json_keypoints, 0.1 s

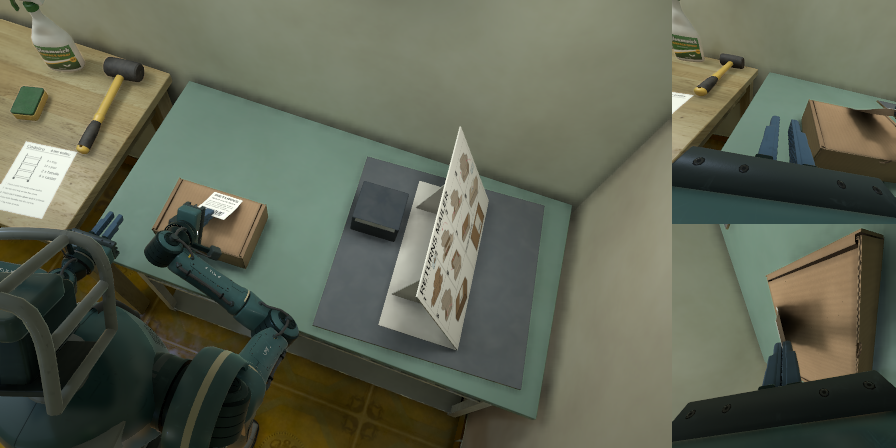R 470 19 154, 76 -2 -65, -65 0 -76, 0. L 395 240 132, 97 -1 -25, -1 -100 -2, 14. Base. Camera 18 -396 1262, 43 9 -90, 29 -95 5
{"right": {"points": [378.6, 21.3, 231.6, 476.5, 19.1, 161.6, 463.6, 19.0, 146.3]}, "left": {"points": [278.7, 240.9, 163.0, 394.6, 223.2, 132.1, 395.0, 257.2, 132.8]}, "base": [0.0, 0.0, 0.000]}

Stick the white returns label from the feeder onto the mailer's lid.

{"right": {"points": [370.6, 21.2, 214.1, 468.7, 19.2, 144.2, 455.6, 19.2, 128.8]}, "left": {"points": [278.7, 240.8, 162.8, 394.6, 223.3, 132.1, 394.9, 257.2, 132.8]}, "base": [0.0, 0.1, 0.000]}
